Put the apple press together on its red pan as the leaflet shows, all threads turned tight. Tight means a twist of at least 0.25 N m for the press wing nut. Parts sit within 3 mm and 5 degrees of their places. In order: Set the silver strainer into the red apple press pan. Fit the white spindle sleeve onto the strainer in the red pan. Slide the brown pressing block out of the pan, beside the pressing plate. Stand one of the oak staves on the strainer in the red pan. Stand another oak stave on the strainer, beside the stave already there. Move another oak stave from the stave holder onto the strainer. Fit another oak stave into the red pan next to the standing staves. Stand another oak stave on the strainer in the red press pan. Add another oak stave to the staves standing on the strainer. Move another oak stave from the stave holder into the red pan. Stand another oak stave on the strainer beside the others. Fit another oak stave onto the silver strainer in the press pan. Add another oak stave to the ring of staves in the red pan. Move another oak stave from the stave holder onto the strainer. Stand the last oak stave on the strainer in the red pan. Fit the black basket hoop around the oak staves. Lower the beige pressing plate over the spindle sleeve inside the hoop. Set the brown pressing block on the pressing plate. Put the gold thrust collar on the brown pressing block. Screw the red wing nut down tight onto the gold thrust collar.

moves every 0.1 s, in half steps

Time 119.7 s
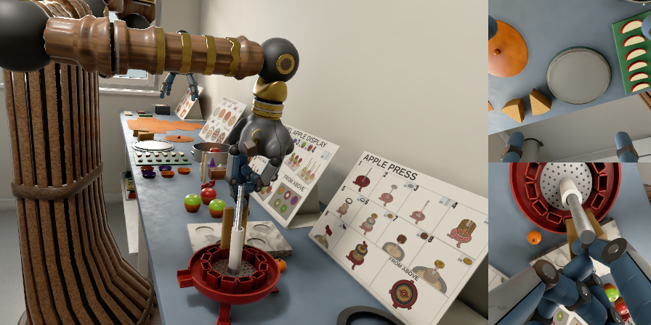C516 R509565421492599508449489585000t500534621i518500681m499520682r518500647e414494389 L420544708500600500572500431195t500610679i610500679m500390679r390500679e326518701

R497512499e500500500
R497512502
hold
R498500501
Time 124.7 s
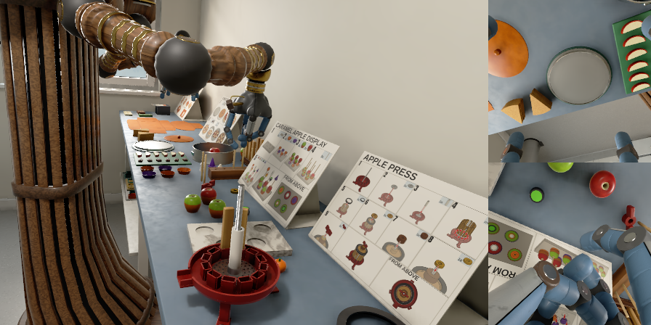C516 R506561527493599510491490599000t500534620i530500679m500530679r518500648e472501425 L420544709500600500572500431195t500610679i610500679m500390679r390500679e326517701

R494500605501512502500e564506581
R497500606503512501500t500500501e557504582
R502500606502512499500t500500502
R502502606502512499500t500500502
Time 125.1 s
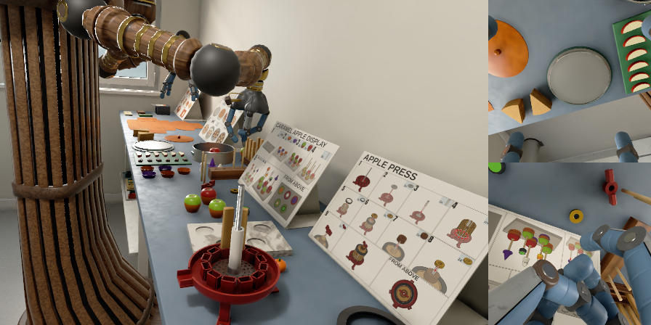C516 R506561551492599510501490600000t500534620i530500679m500530679r518500647e486501444 L420544709500600500572500431195t500610679i610500679m500390679r390500679e326518701

R503504605503512501500
R507504603503514501500e538502593
R509504603502514499500t500499499e535498595
R511506602502512499500e529502597
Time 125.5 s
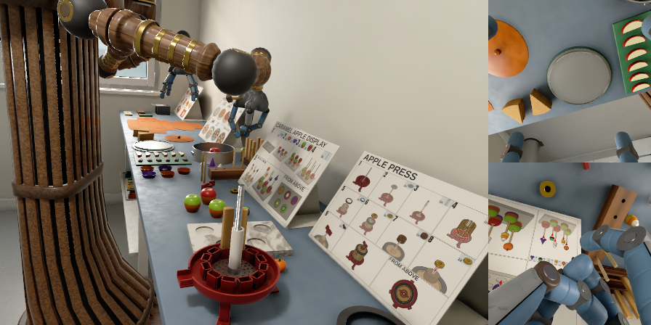C516 R508562575492599511511490599000t500535620i530500679m500530679r518500648e495502465 L420544709500600500572500431195t500610679i610500679m500390679r390500679e326518701

R513508601502512499500e523506598
R516510602502512499500e518502598
R517512601502512499500t500500501e514498599
R519510600503512498500t500500502e508500597
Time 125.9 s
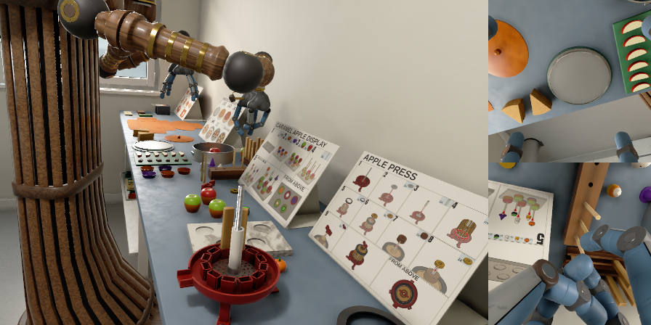C516 R512565598493599511521491597000t500534620i530500679m500530679r518500647e499502488 L420544709500600500572500431195t500610679i610500679m500390679r390500679e325517701

R521510599503512498500e504498597
R521512599502514499500t500500502e499496600
R522510601502514499500e493494604
R522510601503512498500t500500499e488496607
